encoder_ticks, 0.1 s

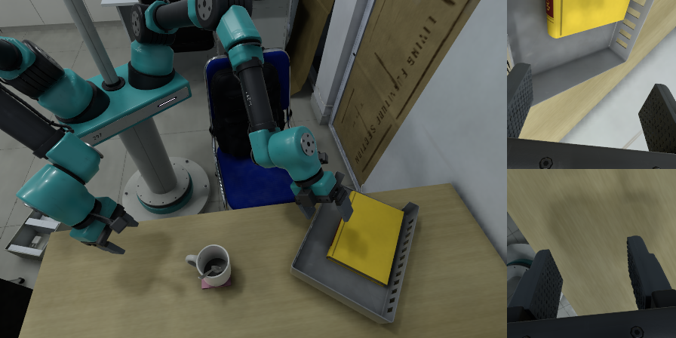R joints 0 34 115 -26 13 -16, 628 -254 890, 32 23 -92, 59 -80 1, 58. L joints -7 61 72 -81 24 -4, 915 149 918, 67 7 -74, 71 24 66, 94. Camera 1015 -188 1509, -43 39 -81, 66 75 1
2048,2439,3356,1758,2198,1867,58,1966,2740,2871,1130,2321,1997,94

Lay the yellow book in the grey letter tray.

2048,2439,3357,1756,2197,1869,58,1943,2679,2934,1142,2336,2002,94
